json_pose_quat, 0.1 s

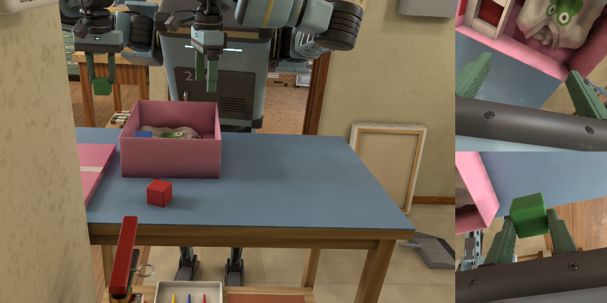R 376 -264 163, -1 -1 -100, 16 -99 0, 39. L 434 18 195, 1 0 -100, -91 -41 -1, 94. Base. Camera 1311 147 434, -90 -7 -43, -10 99 5
{"right": {"position": [0.376, -0.264, 0.163], "rotation": [0.003, 0.997, 0.081, -0.004], "gripper": 0.039}, "left": {"position": [0.434, 0.018, 0.195], "rotation": [0.004, -0.840, 0.542, -0.004], "gripper": 0.094}, "base": [0.000, 0.000, 0.000]}

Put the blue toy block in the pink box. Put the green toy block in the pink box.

{"right": {"gripper": 0.029}, "left": {"position": [0.425, 0.028, 0.196], "rotation": [0.001, -0.816, 0.578, -0.001], "gripper": 0.098}}
